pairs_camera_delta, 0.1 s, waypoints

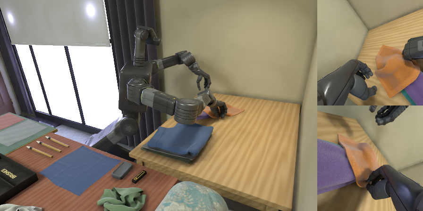R 367 68 1335, 35 86 36, 53 -50 68, 0, tips 17 47 121, 23 58 126, 3 53 124, -12 51 121, -27 52 109. L 296 -115 1447, 2 92 39, -99 8 -13, 30, tips 15 -24 124, 21 -69 125, 4 -69 126, -12 -69 121, -28 -72 110. Base. Camera 1413, -7 -92 -40

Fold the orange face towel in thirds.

R: position x=-1 y=+3 z=+1 rotation rx=-0.7 ry=-0.2 rz=+0.5 thumb thumb_x=+4 thumb_y=+30 thumb_z=-19 index index_x=-3 index_y=-25 index_z=-11 middle middle_x=+2 middle_y=-9 middle_z=-5 ring ring_x=+0 ring_y=-1 ring_z=+0 little little_x=+0 little_y=-1 little_z=+0 | L: position x=+0 y=+2 z=+0 grip=+1 thumb thumb_x=+0 thumb_y=+0 thumb_z=+0 index index_x=+0 index_y=+0 index_z=+0 middle middle_x=+0 middle_y=-1 middle_z=+0 ring ring_x=+0 ring_y=+0 ring_z=+0 little little_x=+0 little_y=+0 little_z=+0 | base forward=+0 left=+0 turn_left=+0.0
